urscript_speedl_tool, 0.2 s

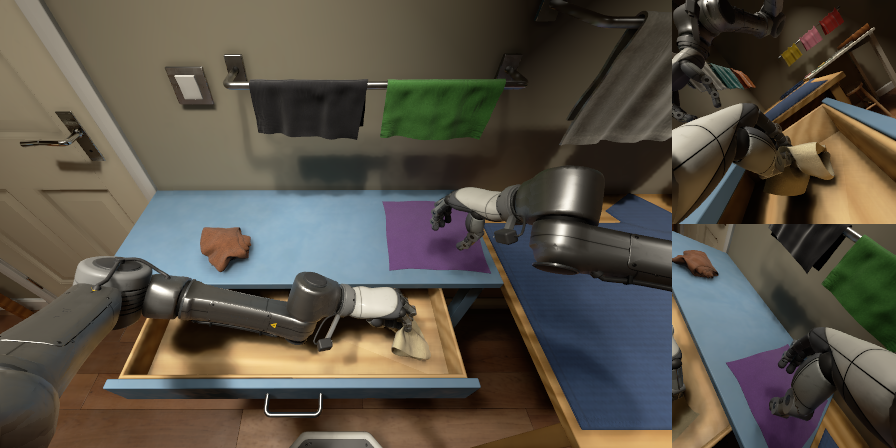R 244 459 395, -4 100 7, -50 -8 86, 47, tips 13 19 134, 25 82 135, 6 83 135, -11 83 131. L 145 623 267, 51 86 2, -86 51 -3, 0, tips 18 -49 132, 26 -62 137, 6 -60 136, -11 -53 132. Base. Head 0 47. Camera 1412, 0 73 68, 100 0 0

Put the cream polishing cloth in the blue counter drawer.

speedl(in_tool([0.000, 0.000, 0.000, 0.00, 0.00, 0.00]), a=5) # right
rq_move(140) # right
set_thumb([0.000, 0.000, 0.000]) # right
set_index([0.000, 0.000, 0.000]) # right
set_middle([0.000, 0.000, 0.000]) # right
set_ring([0.000, 0.000, 0.000]) # right
speedl(in_tool([-0.002, 0.039, 0.004, -0.02, 0.00, 0.00]), a=5) # left
rq_move(255) # left
set_thumb([0.000, 0.000, 0.000]) # left
set_index([0.000, 0.000, 0.000]) # left
set_middle([0.000, 0.000, 0.000]) # left
set_ring([0.000, 0.000, 0.000]) # left
set_base([0.000, 0.000, 0.00])
set_head([0.00, 0.00])
